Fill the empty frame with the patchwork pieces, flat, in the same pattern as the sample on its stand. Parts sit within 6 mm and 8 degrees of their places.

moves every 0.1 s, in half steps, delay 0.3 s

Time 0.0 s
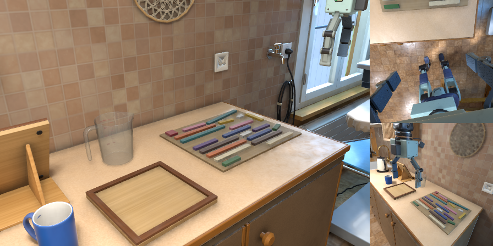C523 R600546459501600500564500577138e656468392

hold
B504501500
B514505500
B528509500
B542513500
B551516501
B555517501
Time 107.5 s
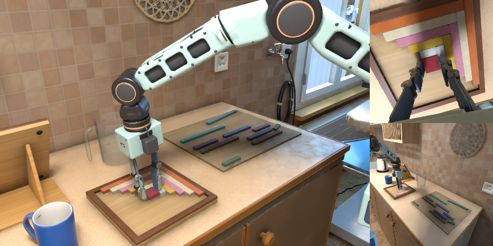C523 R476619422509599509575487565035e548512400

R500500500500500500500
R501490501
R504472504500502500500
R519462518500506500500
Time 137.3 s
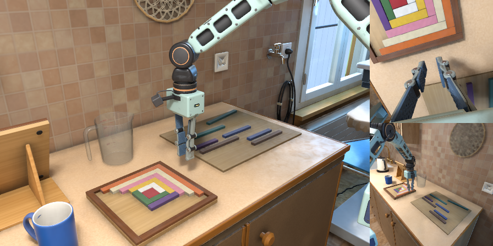C523 R501609455500600499436501577026e571492431

R537514596
R532520587
R531524577
R524524559
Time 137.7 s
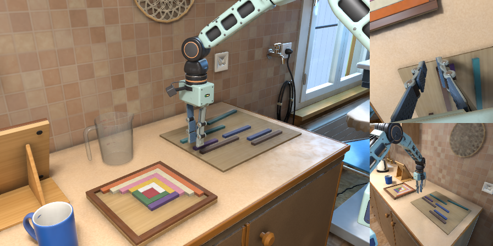C523 R509610476500600499436501577026e575495440

R517520543
R510514526
hold
R500500503
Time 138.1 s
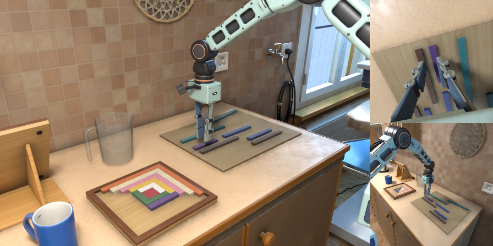C523 R516615493500600499437501577026e577500449

hold
hold
R500512500501502501500
R501520501
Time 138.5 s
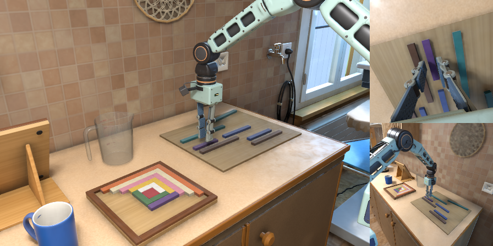C523 R517616496500600499437501577026e577502451

R503524500
R500518500
R500512500
R500506500
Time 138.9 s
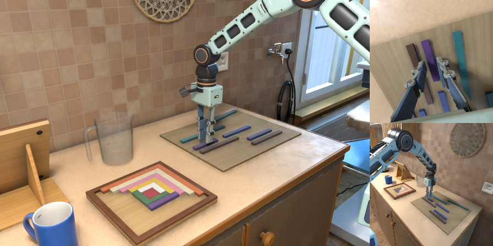C523 R517619496500600500437500578026e577502451

hold
hold
R499500501500500500488
hold
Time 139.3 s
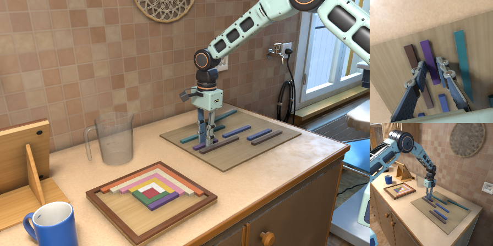C523 R518622497500600500437500578026e576503452

hold
hold
R499498499
R500482497
R497462494500502500495
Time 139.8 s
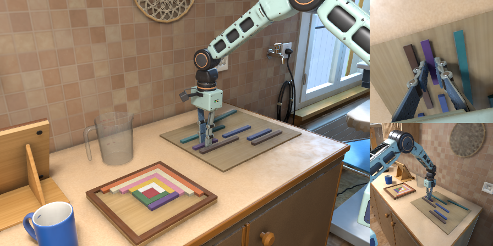C523 R517622497500600500437500578018e576504452

R488452478500512500500
R475450458499522499500
R465460440499530499500
R458474433500536500500
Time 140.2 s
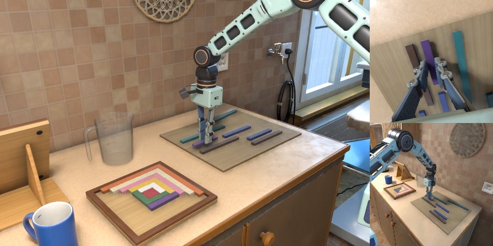C523 R517618496499600500438500578017e577501451

R459486430500538500500
R457492431499536499500
R457498431499536499500
R458502433500536500500
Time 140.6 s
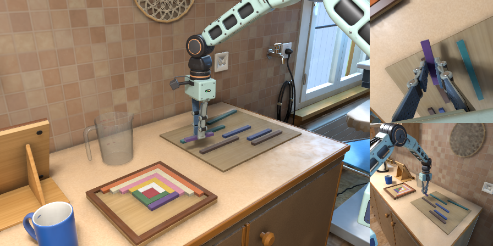C523 R510609485500600500456500590017e575496442

R459500430500538500500
R459498430499538501500
R459500430499536501500
R459502430500536500500
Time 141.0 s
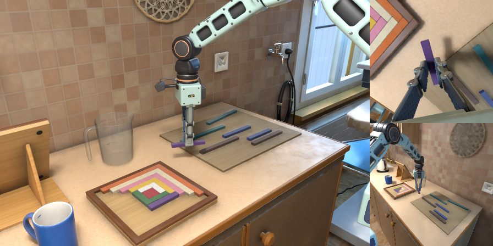C523 R501608470500600500483500599017e569496434

R460500431500536500500
R457500431500538500500
R459500430500538500500
R457500428500538500500
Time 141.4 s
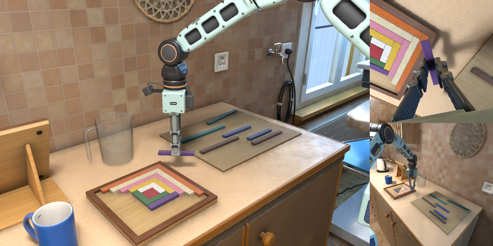C523 R492608454500600500511500599017e564497425

R457502431499536501500
R458506433499536501500
R460514431500536500500
R460518431500536500500
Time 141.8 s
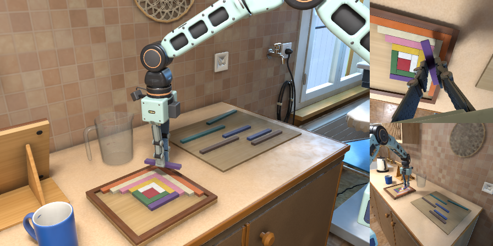C523 R482608437500600500542500591017e557501414

R462522437500534500500
R468522446499530501500
R474520459500522503500
R482514471500514503500
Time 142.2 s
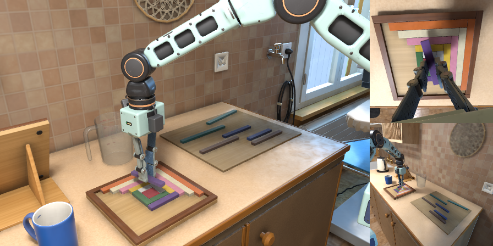C523 R474611424501600500562499578017e552505407

R492508485500508500500
hold
hold
hold
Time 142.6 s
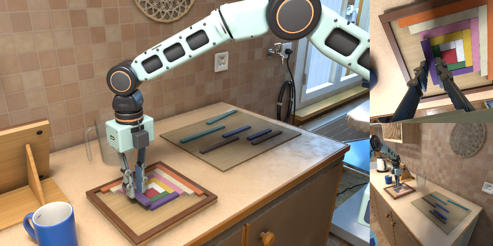C523 R468615415500600500575500566017e548511402

R500508500
R500516500
R500518500
R500514503
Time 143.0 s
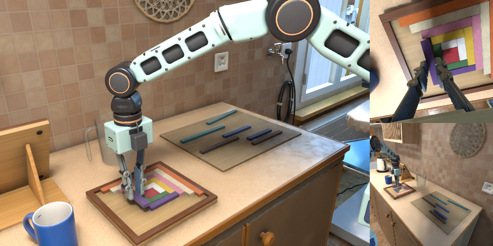C523 R468615414500600500576500565017e548511402

R500508506
R500502508
R501500507
hold
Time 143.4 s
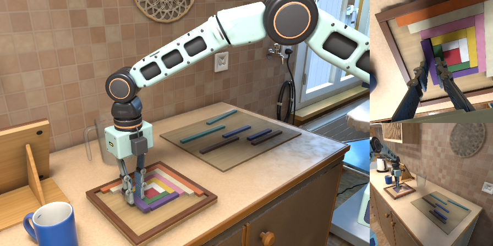C523 R468619414501600500576500565017e547513402

hold
hold
R498500504503500500510
R498500504503500500508
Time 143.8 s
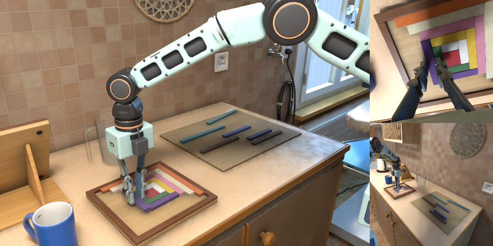C523 R468619415500600500576500566017e547513403

hold
hold
R503492503
R507474505500498500500
R519462518500492500500
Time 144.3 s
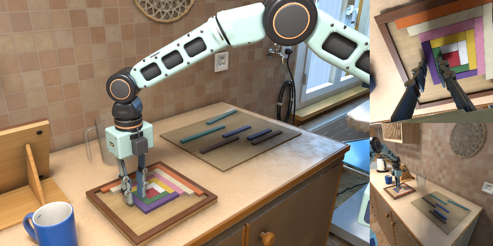C523 R468619416500600501576499565025e547513402

R539462538500484500500e529454514
R558472558499476499500e538448525
R570480572499470499500
R574490576500466500500
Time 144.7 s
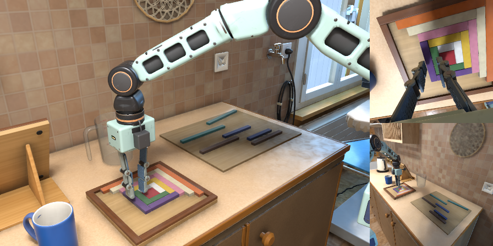C523 R470614417500600501574499567026e549509403

R578496578500464500500
R578498578499466499500
R575500578500468497500
R576500577501466499500
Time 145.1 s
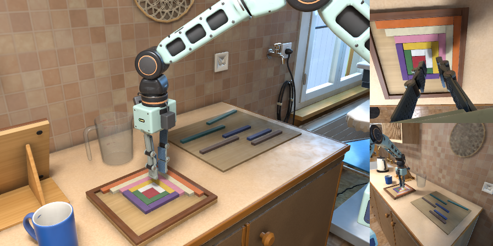C523 R484610432500600500558500582026e559498410

R578500578500466500500
R578500578500466500500
R579500579501466499500
R578500578501466499500
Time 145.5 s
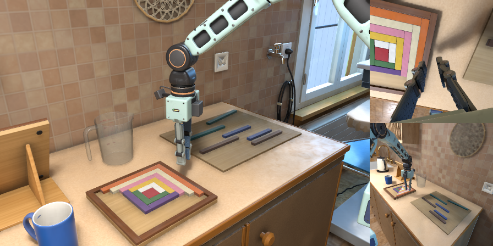C523 R501610448500600500535500594026e568490419

R578500578500466497500
R576500579499466499500
R578500578500466500500
R579500579501466499500
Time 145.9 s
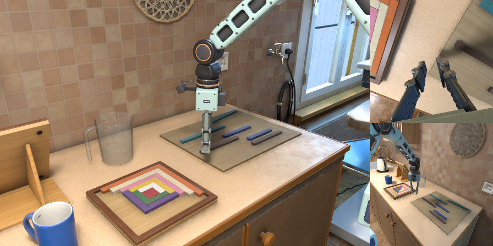C523 R518609465500600500509500600026e578486428

R576500577501466499500
R578500578500466500500
R578500578500466500500
R579506579501466499500
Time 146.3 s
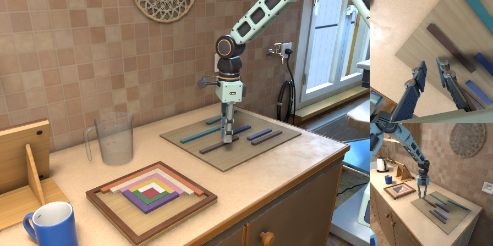C523 R535609482500600500484500599026e587485437

R576514577501466499500
R572520572500468500500
R564524563500472500500
R550524550501478499500
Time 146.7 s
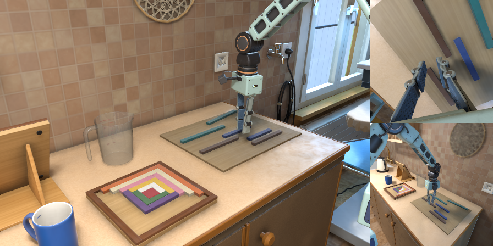C523 R552610499500600499459500591026e596486446

R533520534501484499500
R521514521
R508504509501498501500
hold
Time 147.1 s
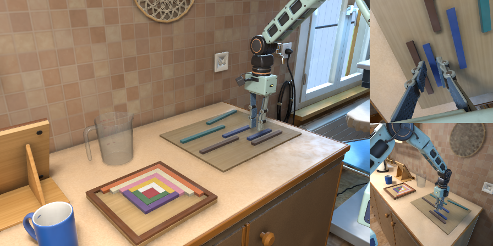C523 R566615513500600499441501580026e602490455

R499500499
hold
hold
R501510499
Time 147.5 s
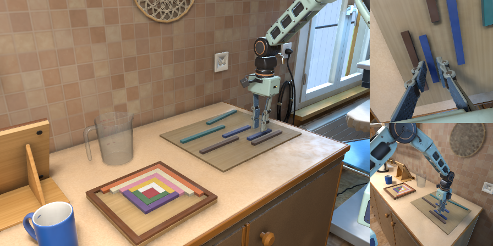C523 R568616516499600499437500578026e604491457

R503520497500498497500
R501524499
R499520499500500500500
R500512500
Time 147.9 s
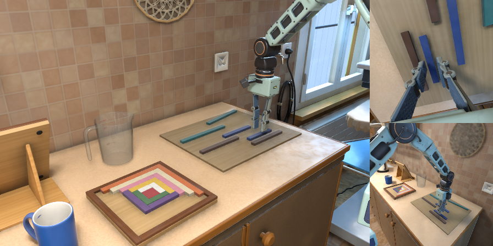C523 R568617515499600499438500578026e604492457

R500506500
hold
hold
hold
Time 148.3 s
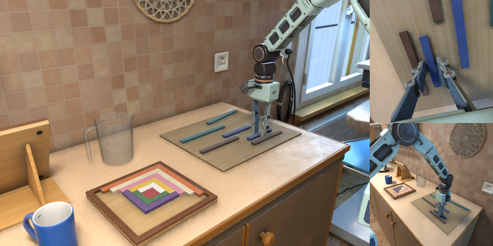C523 R569621515500600499437501578026e603493459

R500500500500500500488
hold
hold
hold
hold
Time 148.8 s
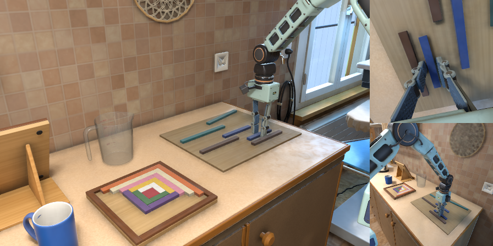C523 R569622515500600499437501578024e603494459

R501500501500500500495
R500490500
R500472500
R491456487
R476450468e492468461
R460456447
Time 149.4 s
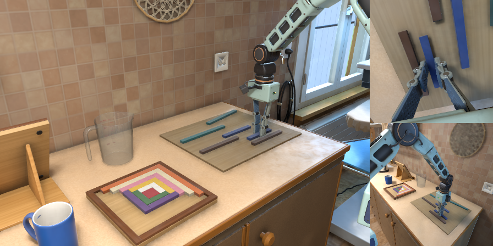C523 R569621515500600499437501578017e603493459

R446464430
R438478419
R437490417
R437498417499498501500
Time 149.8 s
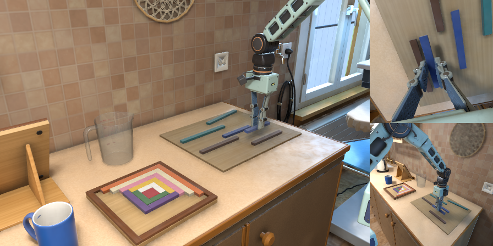C523 R564611509500600500437500578017e602487451

R438500419
R437500417
R435500416
R435500416499498499500
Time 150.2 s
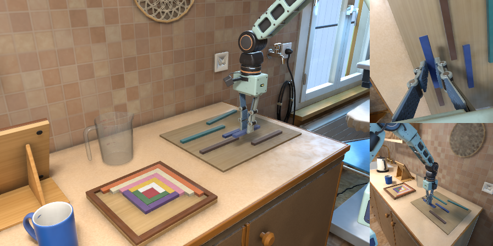C523 R550608491500600500437500577017e597483442

R435500416
R438500419
R438500419
R437500417
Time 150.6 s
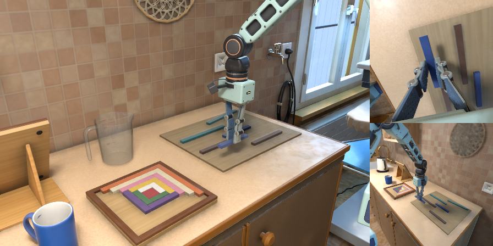C523 R536608473501600500436501577017e591481435

R435500416
R437500417499498501500
R438500419
R435500416
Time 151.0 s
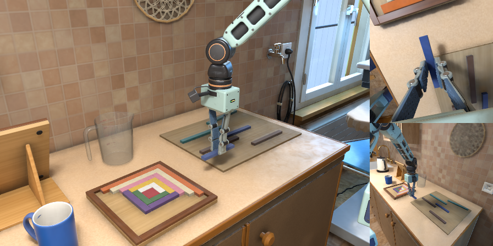C523 R523608455501600500436501577017e584482429

R437502417
R437506417
R439512417501498501500
R441518422
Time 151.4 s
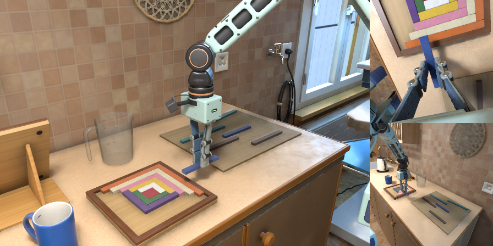C523 R509608437501600499435501576017e576485423

R449524431
R460524447499500501500
R471520464
R481514476
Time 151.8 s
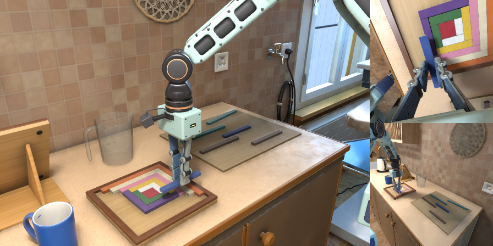C523 R495611419501600500435500576017e567491416

hold
hold
hold
hold
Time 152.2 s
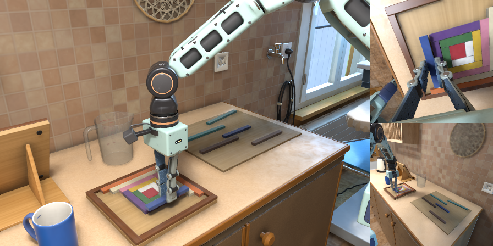C523 R488615410501600500435501576017e561496413

R500508500
R501516501
R500518503
R500514503
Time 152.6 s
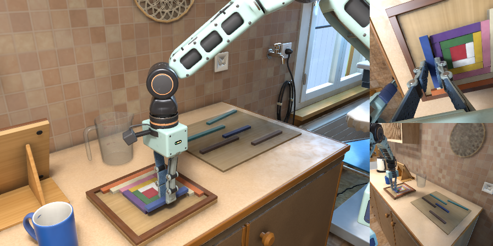C523 R488615410500600500435500576017e561496413

R500508506
R500502508
R501500507
hold
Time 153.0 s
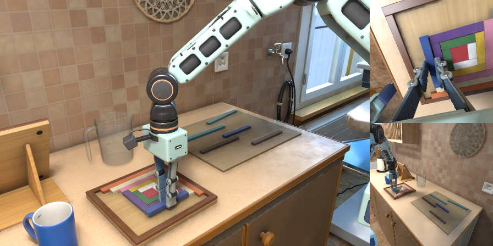C523 R488619411501600500435501576017e559497413

hold
hold
R500500503501500499510
R500500503501500499509
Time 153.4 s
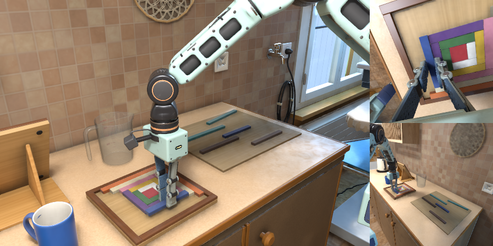C523 R489619411500600499435501576017e560497414

hold
hold
R501492501
R501474504
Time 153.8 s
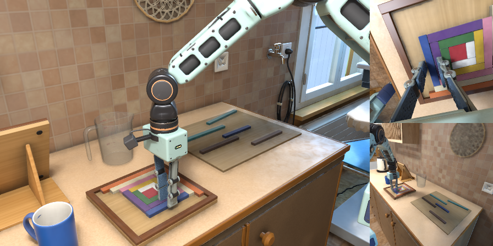C523 R489619412501600500435501576026e559497413

R510462520
R526462547
R539472570
R546480585499502501500
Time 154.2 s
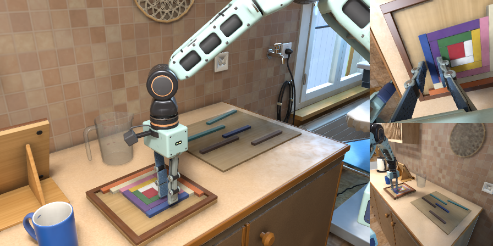C523 R489615413501600500435501576027e560496413

R549490591
R551496594
R549500593
R549500593
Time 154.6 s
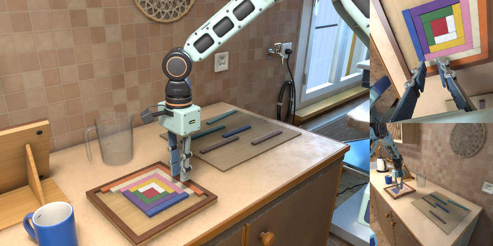C523 R498610429500600500435500576027e568490419

R551500596501502499500
R553500595
R550500592e523498528
R550500592
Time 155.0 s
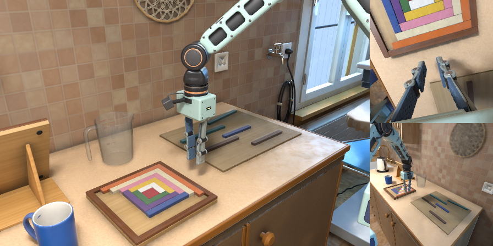C523 R509609449500600499435501576027e576487428

R551500594
R553500595500502500500
R550500592
R550500595
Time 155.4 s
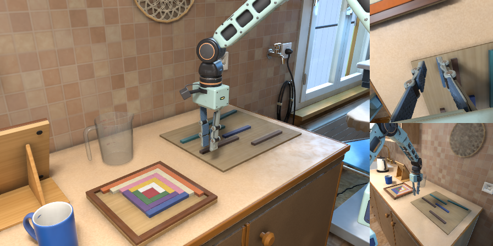C523 R520609469500600499436501577027e581487435

R550500595
R551500596
R550506592
R550514592
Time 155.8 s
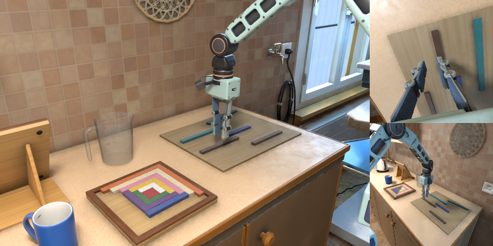C523 R531609490500600499436501577027e587489444

R548522586500502500500
R542524577
R531524558
R522520542
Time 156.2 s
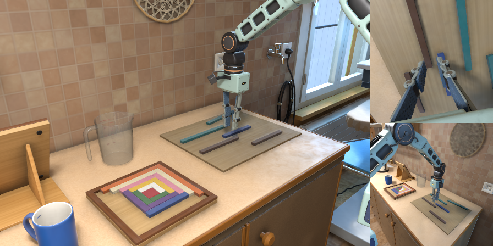C523 R542611510500600498437501577027e591494454

R514514525
R507506510
hold
hold
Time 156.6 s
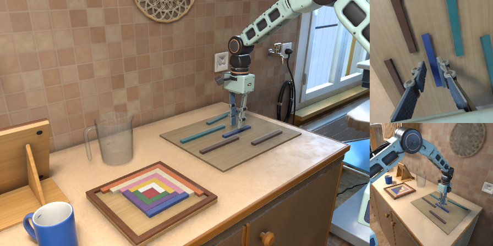C523 R548616522500600498437502578027e593501462

R500510500501502499500
R500520500
R500522500501500499500
R500518500
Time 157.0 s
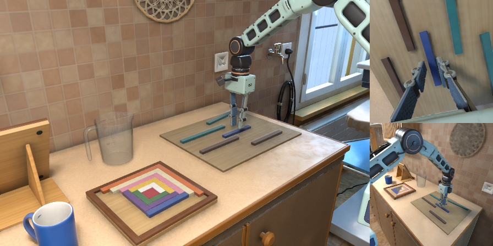C523 R549617522500600499437501578027e594501462

R500512500
R500508500
hold
hold
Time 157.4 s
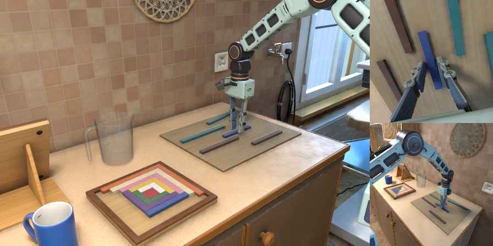C523 R549621522501600499438501578027e592503463

hold
R500500500500500500487
hold
hold
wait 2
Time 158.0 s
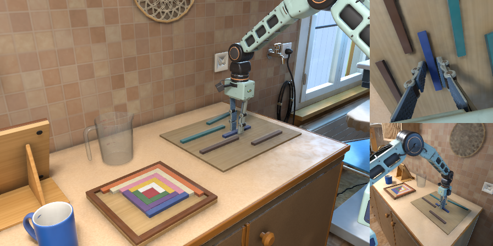C523 R549622522501600500438501578026e592503463

hold
R500488500500500500495
R499470499
R489454485500506500500
R474450465500514500500
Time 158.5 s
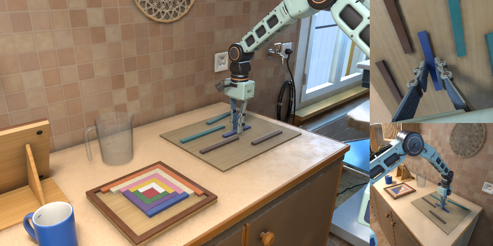C523 R549622522501600500438501578018e592503463

R456454442500522500500
R445468426500528500500
R437480417500532500500
R431492411497534500500
